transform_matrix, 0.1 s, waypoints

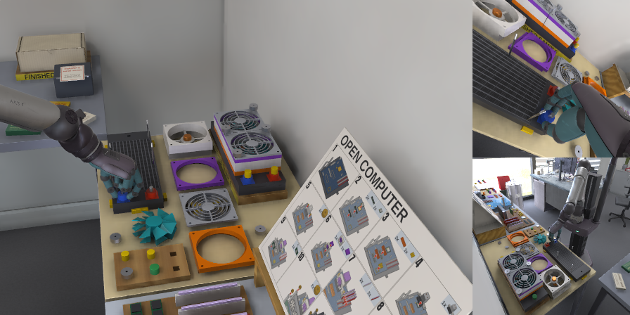R 459 84 48, -1 1 -100, 97 -25 -1, 18, tips 14 31 124, 24 63 125, 6 64 125, -10 41 57, -22 41 51. Base. Camera 246 -1001 848, 36 76 -54, 91 -41 2
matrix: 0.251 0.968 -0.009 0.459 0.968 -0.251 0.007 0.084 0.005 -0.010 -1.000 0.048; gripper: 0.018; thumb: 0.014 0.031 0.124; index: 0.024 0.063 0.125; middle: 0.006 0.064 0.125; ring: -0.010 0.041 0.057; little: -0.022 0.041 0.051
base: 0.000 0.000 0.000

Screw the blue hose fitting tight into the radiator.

matrix: 0.644 0.765 -0.003 0.460 0.765 -0.644 0.001 0.083 -0.002 -0.003 -1.000 0.049; gripper: 0.003; thumb: 0.017 0.041 0.121; index: 0.023 0.057 0.124; middle: 0.006 0.058 0.123; ring: -0.011 0.042 0.056; little: -0.021 0.041 0.051
base: -0.001 0.000 0.000
